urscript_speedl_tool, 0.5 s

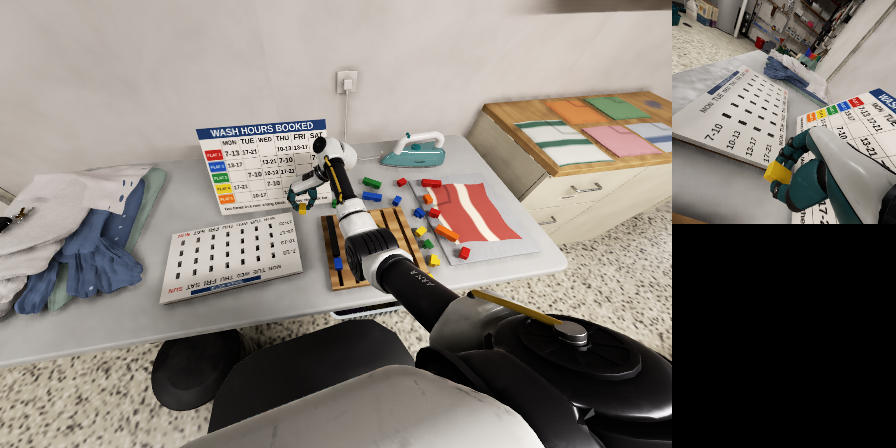R -107 587 493, -13 99 -10, -99 -14 -5, 19, tips 15 28 124, 23 62 125, 6 62 125, -10 43 56, -22 42 51. Base. Head -17 52. Camera 1419, 1 81 58, 100 -1 0

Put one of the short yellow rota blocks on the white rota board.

speedl(in_tool([0.000, -0.001, 0.000, 0.00, 0.00, 0.00]), a=5)
rq_move(243)
set_thumb([0.000, 0.000, 0.000])
set_index([0.000, 0.000, 0.000])
set_middle([0.000, 0.000, 0.000])
set_ring([0.000, 0.000, 0.000])
set_little([0.000, 0.000, 0.000])
set_base([0.000, 0.000, 0.231])
set_head([0.00, 0.00])
